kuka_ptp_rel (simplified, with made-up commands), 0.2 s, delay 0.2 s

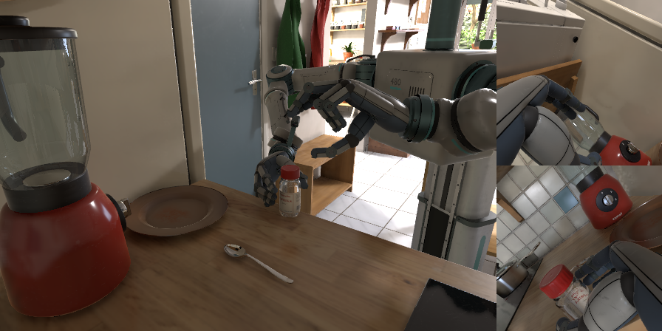R joints 88 50 67 121 -52 21 23, 479 80 59, -10 97 -22, 99 10 1, 56, tips 15 12 122, 21 84 123, 4 83 123, -12 84 120, -28 85 105. L joints 130 107 54 139 40 8 -154, 510 211 215, 81 -29 -51, -36 44 -82, 56, tips 15 -12 122, 24 -83 123, 6 -83 123, -9 -31 78, -19 -32 70. Torso joints 785. Camera 744 640 346, -29 -89 -36, -95 32 -3

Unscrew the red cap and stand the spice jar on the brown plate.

R: PTP_REL {A1 -0.09, A2 -0.02, A3 0.03, A4 -0.04, A5 -0.05, A6 0.01, A7 -0.01}
R: GRIP(43.3)
R: SET_thumb({thumb_x 0.2, thumb_y -5.0, thumb_z -0.8})
R: SET_index({index_x 0.0, index_y -2.6, index_z 0.1})
R: SET_middle({middle_x 0.0, middle_y -3.7, middle_z -0.4})
R: SET_ring({ring_x 0.0, ring_y -1.3, ring_z 0.1})
R: SET_little({little_x -0.1, little_y -1.7, little_z 0.2})
L: PTP_REL {A1 -15.06, A2 -2.09, A3 13.62, A4 -2.33, A5 -8.91, A6 -7.57, A7 13.05}
L: GRIP(56.1)
